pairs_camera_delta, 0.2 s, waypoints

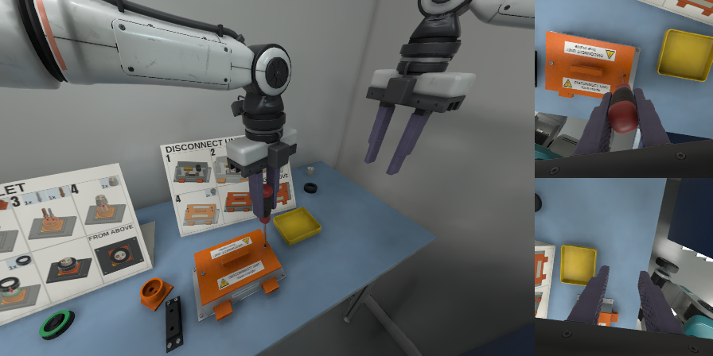R 243 -33 378, 1 83 56, 44 51 -74, 42. L -5 64 396, 0 83 56, 72 -40 58, 29. Base. Camera 1344, 0 -82 -57

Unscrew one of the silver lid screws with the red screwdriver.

R: position x=+0 y=+0 z=+1 | L: position x=+0 y=-1 z=-1 rotation rx=+0.0 ry=-14.4 rz=-9.9 grip=-29 | base forward=+0 left=+0 turn_left=+0.0
